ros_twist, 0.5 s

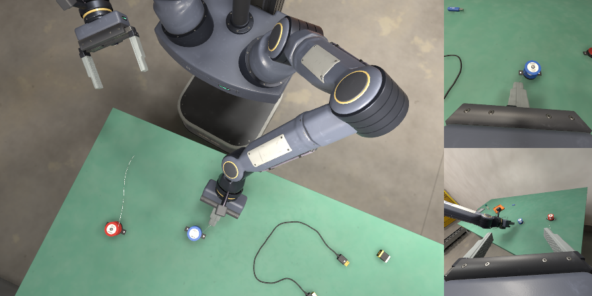R 369 -105 1073, 63 71 -32, 65 -70 -28, 110. L 555 238 838, 68 4 -73, 6 -100 0, 0. Camera 508 243 1682, -17 -10 -98, -49 87 0

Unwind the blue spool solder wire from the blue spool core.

right_twist: {linear: {x: 0.000, y: 0.000, z: 0.000}, angular: {x: 0.00, y: 0.00, z: 0.00}}
right_gripper: {position: 0.110}
left_twist: {linear: {x: 0.105, y: 0.050, z: 0.021}, angular: {x: 0.01, y: -0.05, z: 0.20}}
left_gripper: {position: 0.000}
